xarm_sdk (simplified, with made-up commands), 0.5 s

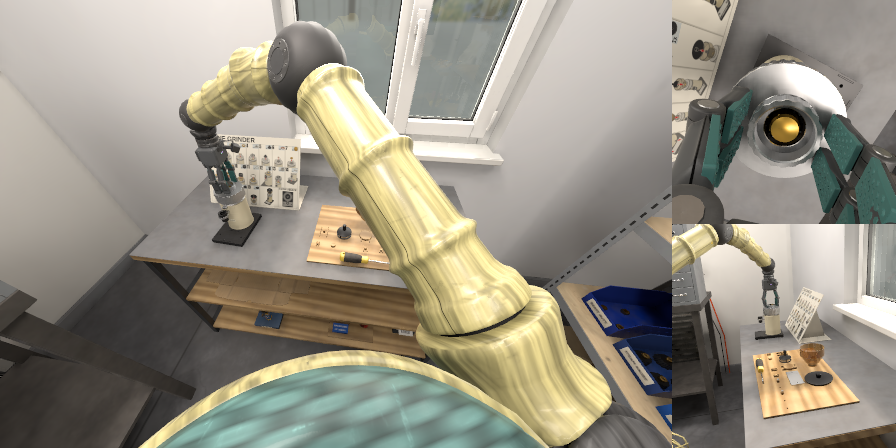R 882 186 206, 0 -1 -100, -96 27 0, 61. Camera 129 -21 666, 69 -18 -70, -26 -97 0
arm.set_servo_cartesian([882.4, 186.4, 206.2, 179.9, -0.4, -105.9])
arm.set_gripper_position(466)

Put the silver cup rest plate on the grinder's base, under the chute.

arm.set_servo_cartesian([865.8, 148.0, 243.0, 179.9, -0.4, -106.5])
